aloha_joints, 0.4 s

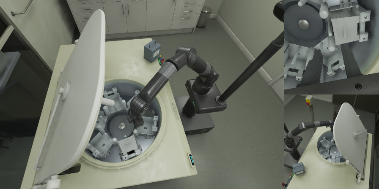R joints -8 42 36 68 -27 68 24, 690 334 1021, 17 6 -98, -33 94 0, 37. Camera 687 632 1832, -8 -53 -84, -99 14 1
[-0.142, 0.725, 0.625, 1.186, -0.478, 1.186, 0.418, 0.33]

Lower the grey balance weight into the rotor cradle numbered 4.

[0.060, 0.538, 0.676, 1.421, -0.384, 1.138, 0.269, 0.50]
